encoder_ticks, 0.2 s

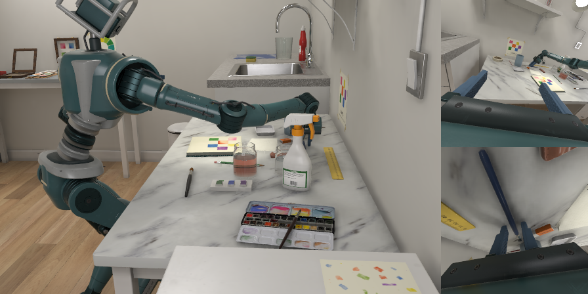R joints 61 45 -47 47 -92 71 125, 636 -404 16, 39 39 -83, -71 71 0, 28. L joints -1 46 28 108 -60 69 -54, 438 326 205, 55 -83 -7, -84 -55 1, 110. Torso joints 262. Base. Camera -558 -1438 507, 58 75 -31, 79 -62 -3
2747,2561,1518,2588,996,2861,3472,28,2034,2568,2365,3278,1366,2834,1438,110,262,0,0,2048

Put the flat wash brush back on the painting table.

2747,2561,1518,2587,996,2861,3472,35,2034,2568,2365,3278,1366,2834,1438,110,262,0,0,2048
